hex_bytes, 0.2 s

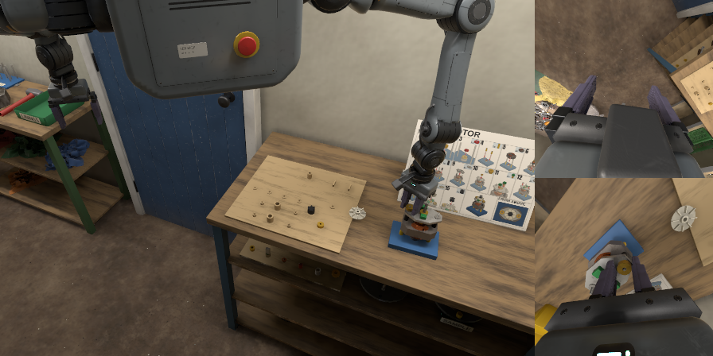R 429 846 831, 0 100 1, -62 0 78, 29. L -564 611 971, 0 100 0, 98 0 22, 94. Base. Camera 995, -1 66 76, 100 1 0

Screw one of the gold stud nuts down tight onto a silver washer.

8008008007F9805304AFC800800800800800800000800800800
